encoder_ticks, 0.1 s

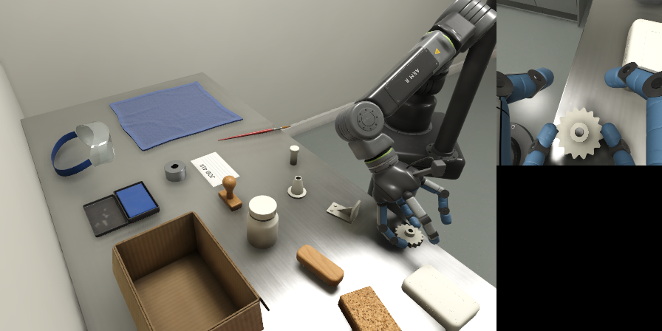R joints 84 -41 138 85 -106 -81 -161, 80 595 40, -61 35 -71, 78 37 -50, 77, tips 0 -45 147, 45 0 146, 0 48 147, -48 0 147. Camera 314 1161 596, 17 -77 -61, -98 -21 -1
3004,1579,3616,3012,839,1132,221,77,0,-45,147,45,0,146,0,48,147,-48,0,147

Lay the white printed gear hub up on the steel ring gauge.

3004,1579,3616,3011,839,1131,222,74,0,-45,147,45,0,146,-3,45,147,-44,3,147
